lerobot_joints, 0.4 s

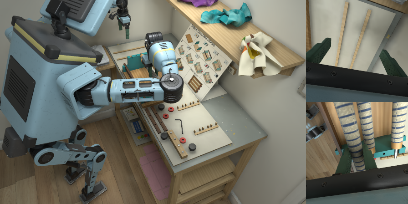R joints 123 48 -84 112 -85 99 -5, 471 -222 166, -1 -3 -100, 94 -34 0, 25. L joints 129 30 -94 71 -83 93 -157, 624 216 171, 0 0 -100, 29 96 0, 110. Torso joints 366. Base. Camera -256 -940 992, 50 49 -71, 72 -69 3
{"right_j1.pos": 122.9, "right_j2.pos": 47.9, "right_j3.pos": -83.6, "right_j4.pos": 112.3, "right_j5.pos": -85.0, "right_j6.pos": 98.9, "right_j7.pos": -5.2, "right_grip.pos": 23, "left_j1.pos": 128.6, "left_j2.pos": 30.0, "left_j3.pos": -94.0, "left_j4.pos": 70.6, "left_j5.pos": -83.1, "left_j6.pos": 92.8, "left_j7.pos": -156.6, "left_grip.pos": 100, "t1.pos": 366.4, "forward.pos": 0.0, "left.pos": 0.0, "turn_left.pos": 0.0}

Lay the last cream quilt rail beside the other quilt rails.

{"right_j1.pos": 121.3, "right_j2.pos": 35.3, "right_j3.pos": -84.8, "right_j4.pos": 109.4, "right_j5.pos": -86.5, "right_j6.pos": 97.0, "right_j7.pos": 4.3, "right_grip.pos": 0, "left_j1.pos": 128.1, "left_j2.pos": 30.0, "left_j3.pos": -94.2, "left_j4.pos": 70.7, "left_j5.pos": -83.2, "left_j6.pos": 92.4, "left_j7.pos": -156.6, "left_grip.pos": 100, "t1.pos": 370.2, "forward.pos": 0.1, "left.pos": -0.2, "turn_left.pos": 0.0}
